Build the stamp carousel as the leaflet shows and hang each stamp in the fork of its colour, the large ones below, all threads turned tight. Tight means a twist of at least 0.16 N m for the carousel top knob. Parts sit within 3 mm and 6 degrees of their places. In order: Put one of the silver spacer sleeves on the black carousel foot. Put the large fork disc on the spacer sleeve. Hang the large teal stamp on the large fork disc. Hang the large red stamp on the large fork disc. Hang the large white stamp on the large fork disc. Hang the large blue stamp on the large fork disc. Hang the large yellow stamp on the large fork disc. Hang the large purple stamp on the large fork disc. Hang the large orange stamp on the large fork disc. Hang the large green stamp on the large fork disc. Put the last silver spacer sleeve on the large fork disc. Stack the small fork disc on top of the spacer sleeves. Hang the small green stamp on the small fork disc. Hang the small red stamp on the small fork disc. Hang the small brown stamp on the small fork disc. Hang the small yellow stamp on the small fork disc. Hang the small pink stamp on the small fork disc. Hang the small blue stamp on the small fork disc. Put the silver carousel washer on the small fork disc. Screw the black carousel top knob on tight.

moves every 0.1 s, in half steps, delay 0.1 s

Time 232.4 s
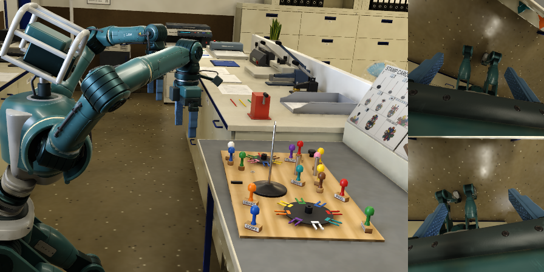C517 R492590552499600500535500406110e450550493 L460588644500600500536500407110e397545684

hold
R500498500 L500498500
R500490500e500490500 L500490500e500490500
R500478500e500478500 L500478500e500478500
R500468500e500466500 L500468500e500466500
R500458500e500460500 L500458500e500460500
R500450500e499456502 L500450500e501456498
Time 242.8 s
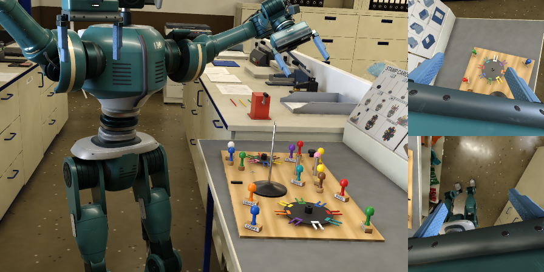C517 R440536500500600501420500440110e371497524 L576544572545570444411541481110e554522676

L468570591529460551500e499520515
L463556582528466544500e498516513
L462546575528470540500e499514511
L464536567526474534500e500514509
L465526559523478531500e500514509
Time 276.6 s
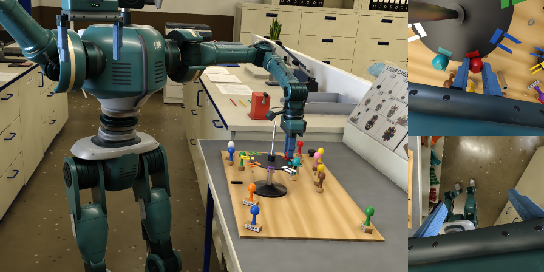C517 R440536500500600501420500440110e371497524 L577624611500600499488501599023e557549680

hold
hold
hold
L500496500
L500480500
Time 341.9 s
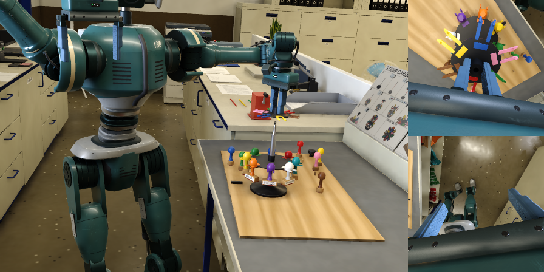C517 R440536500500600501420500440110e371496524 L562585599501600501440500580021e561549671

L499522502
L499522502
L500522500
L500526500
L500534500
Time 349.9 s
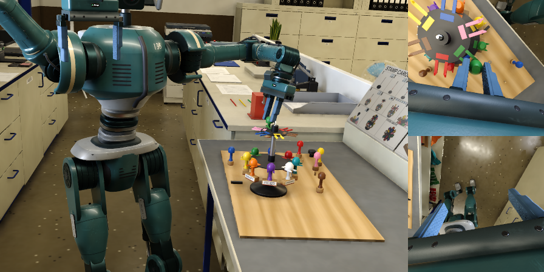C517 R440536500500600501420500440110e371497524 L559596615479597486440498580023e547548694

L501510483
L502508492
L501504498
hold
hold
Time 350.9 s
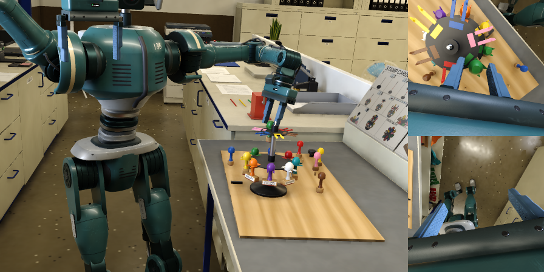C517 R440536500500600501420500440110e371497524 L559598611480597486439499580040e550549691

L502480501
L505462504
L507462508501500498500
L508472515504500495500
L517484535506500492500
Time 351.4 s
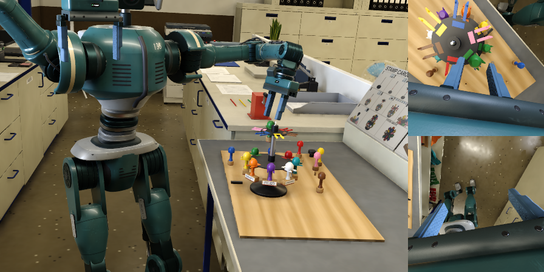C517 R440536500500600501420500440110e371497524 L561592613481597487439499580040e550548691

L527494559508500488500
L537504580509500486500
L543514591511500487500
L546526593510500489500e455494543
L545534590507500490500e455498538
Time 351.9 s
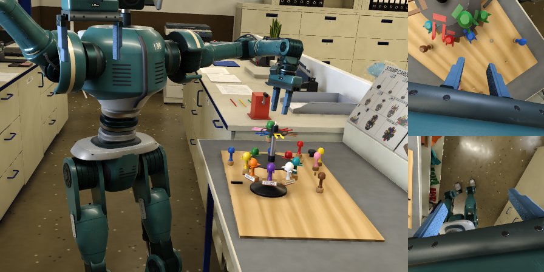C517 R440536500500600501420500440110e371497524 L570592631491599494439499579040e542546699

L544540588506500492500
L545546586506500492500
L547550582505500494500
L547554578504500495500
L546556575504500495500
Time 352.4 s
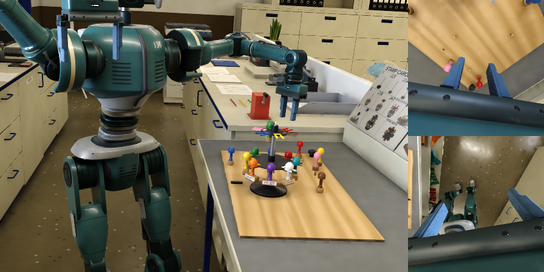C517 R440536500500600501420500440110e371496524 L582604653497600499439499580040e532545707

L546556575e490504506
L546556575502500496500
L549554574
L550550572
L548544567501500498500
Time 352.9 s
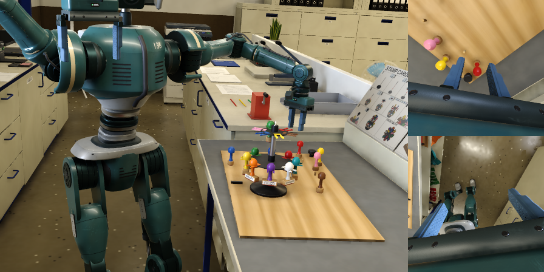C517 R440536500500600501420500440110e371497524 L595618673499600500440499580040e532545708

L539530554
L528518538
L515508520501500498500
hold
L500500500
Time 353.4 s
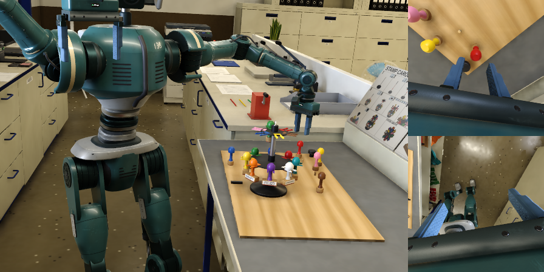C517 R440536500500600501420500440110e371497524 L603624684500600501440499580040e536546705

hold
L500504500
L500518500
L500536500
L501544498
L501544498
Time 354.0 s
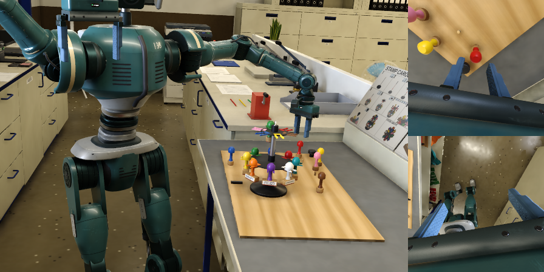C517 R440536500500600501420500440110e371497524 L603628684500600501440499580040e537547704

L500536500
L499526502
L500514500
hold
hold
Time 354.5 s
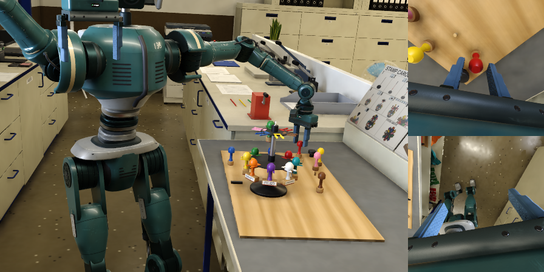C517 R440536500500600501420500440110e371497524 L603637684500600501440499580040e539548702

L500500500500500500460
hold
hold
hold
hold
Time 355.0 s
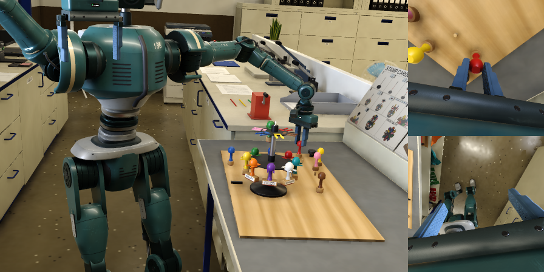C517 R440536500500600501420500440110e371497524 L603637684500600501440499580024e540548702

hold
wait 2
L499480497
L495460491
L490446471e479496516
L482440445e482502514
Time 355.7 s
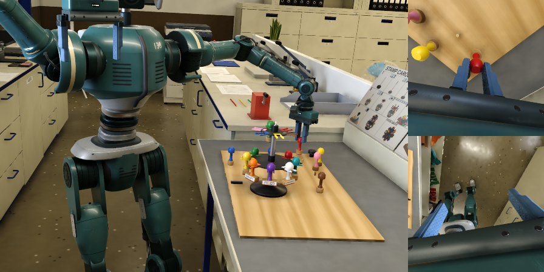C517 R440536500500600501420500440110e371497524 L602631682500600501440499580023e538547703

L478440425e490498506
L474444416
L472450411
L472452407
L471456404
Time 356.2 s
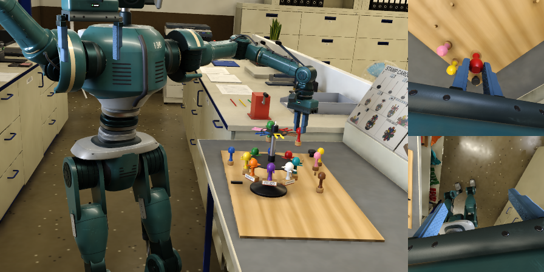C517 R440536500500600501420500440110e371497524 L596616662501600501440499580023e536546705

L471460402
L473462403
L473464403
L471464404
L471462404
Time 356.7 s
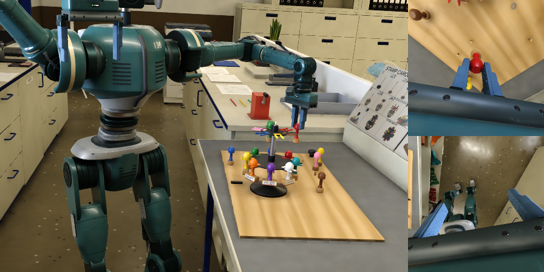C517 R440536500500600501420500440110e371497524 L588606636501600501439499580023e544547698

L472460407
L473462414
L477468432
L485478453
L492488476
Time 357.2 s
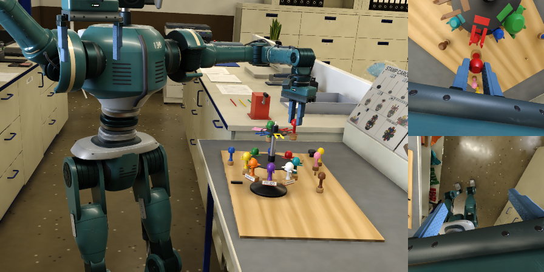C517 R440536500500600501420500440110e371497524 L580597614501600501439500580023e554549685

hold
hold
hold
L487504489
L475508479
L468508474498500499500
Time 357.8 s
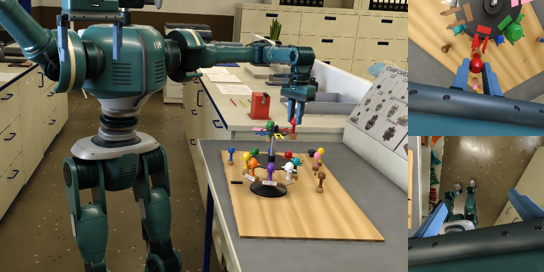C517 R440536500500600501420500440110e371497524 L579596612500600500439500579023e556549682

L471506477
L479508483
L487512489
hold
hold
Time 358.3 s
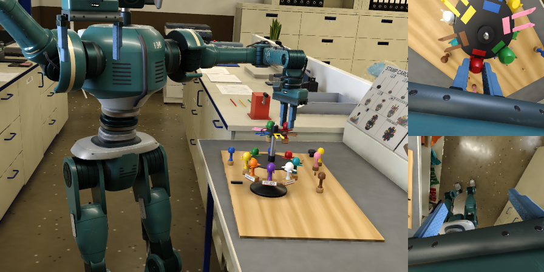C517 R440536500500600501420500440110e371497524 L572598607501600500439501579023e557550680

L500500500
hold
L500500500500500500517
hold
hold
hold
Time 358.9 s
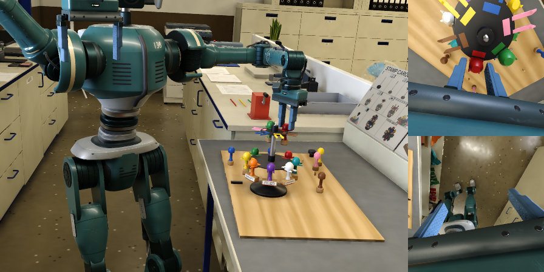C517 R440536500500600501420500440110e371497524 L572599607501600500439501579038e557550680

L500496500
L500480500
L502462501
L509460500
L521470497
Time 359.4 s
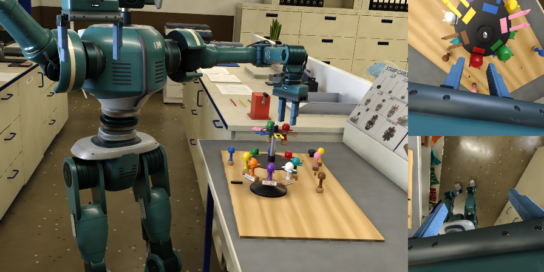C517 R440536500500600501420500440110e371497524 L572593607501600499439501579040e557549680

Re501500498 L548490492e510492478
L572512488
L582540486
L580564485503500499500
L569582486
